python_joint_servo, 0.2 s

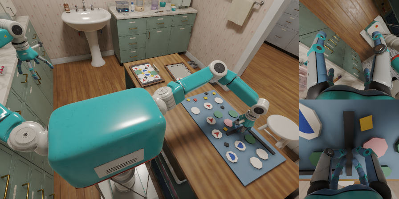R joints 76 98 135 81 71 69 72, -148 -726 28, -1 1 -100, 70 -71 -1, 21, tips 0 -17 122, 18 0 122, 0 18 123, -19 0 123. L joints 119 66 -92 83 -61 97 -49, 498 283 273, 0 0 -100, 0 -100 0, 126, tips 0 73 123, 73 0 123, 0 -73 123, -73 0 123. Torso joints 339. Base. Camera -327 10 768, 60 -32 -74, -41 -91 6
right.servo_j([1.328, 1.704, 2.350, 1.414, 1.235, 1.212, 1.252])
right.gripper.move(0.021)
right.move_thumb(0.000, -0.017, 0.122)
right.move_index(0.018, 0.000, 0.122)
right.move_middle(0.000, 0.018, 0.123)
right.move_ring(-0.019, 0.000, 0.123)
left.servo_j([2.079, 1.152, -1.614, 1.449, -1.072, 1.700, -0.864])
left.gripper.move(0.126)
left.move_thumb(0.000, 0.073, 0.123)
left.move_index(0.073, 0.000, 0.123)
left.move_middle(0.000, -0.073, 0.123)
left.move_ring(-0.073, 0.000, 0.123)
torso.move(0.339)
base.move(0.000, 0.000, 0.000)

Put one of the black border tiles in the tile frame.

right.servo_j([1.330, 1.697, 2.333, 1.416, 1.241, 1.228, 1.250])
right.gripper.move(0.007)
right.move_thumb(0.000, -0.006, 0.117)
right.move_index(0.001, 0.000, 0.113)
right.move_middle(0.000, -0.001, 0.113)
right.move_ring(0.001, 0.000, 0.112)
